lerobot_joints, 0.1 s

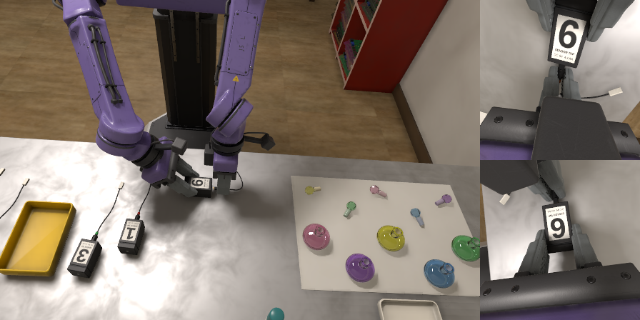R joints 94 -16 17 32 43 -63 109, 634 95 30, 1 61 -79, 100 -1 0, 35. L joints 119 -7 4 72 10 -42 -71, 635 171 25, 18 -1 -98, -98 2 -18, 9. Torso joints 711. Camera 1052 163 682, -60 6 -80, -2 100 8
{"right_j1.pos": 94.4, "right_j2.pos": -16.0, "right_j3.pos": 16.8, "right_j4.pos": 32.3, "right_j5.pos": 43.0, "right_j6.pos": -62.6, "right_j7.pos": 109.2, "right_grip.pos": 37, "left_j1.pos": 118.8, "left_j2.pos": -7.3, "left_j3.pos": 3.5, "left_j4.pos": 71.9, "left_j5.pos": 9.5, "left_j6.pos": -42.0, "left_j7.pos": -71.3, "left_grip.pos": 10, "t1.pos": 711.2}

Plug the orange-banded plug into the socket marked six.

{"right_j1.pos": 94.5, "right_j2.pos": -16.0, "right_j3.pos": 16.8, "right_j4.pos": 32.3, "right_j5.pos": 43.0, "right_j6.pos": -62.6, "right_j7.pos": 109.2, "right_grip.pos": 26, "left_j1.pos": 118.8, "left_j2.pos": -8.0, "left_j3.pos": 3.6, "left_j4.pos": 72.0, "left_j5.pos": 9.6, "left_j6.pos": -41.8, "left_j7.pos": -70.7, "left_grip.pos": 0, "t1.pos": 711.1}
